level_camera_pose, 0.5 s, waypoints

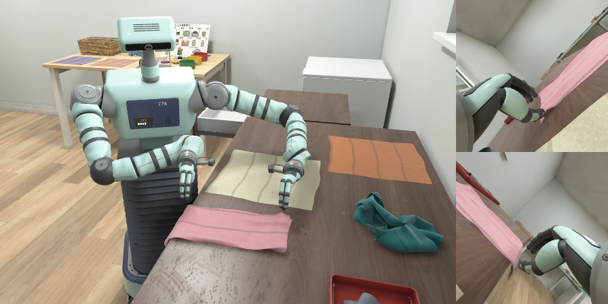R -126 601 958, -4 78 -62, -4 -63 -78, 27, tips 13 20 104, 17 59 105, 4 59 105. L 160 602 905, -17 76 -63, 20 65 73, 26, tips 13 -20 104, 18 -59 105, 3 -59 106. Base. Camera 1437, 0 43 90, 100 0 0
R468650490496578438496437422027t500500500i500500500m500500500 L540650476483576437520565573026t500500500i500500500m500500500 B500500500

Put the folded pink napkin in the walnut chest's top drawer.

R456636493504587450508450414026 L531638485490581442515559580026 B500499501
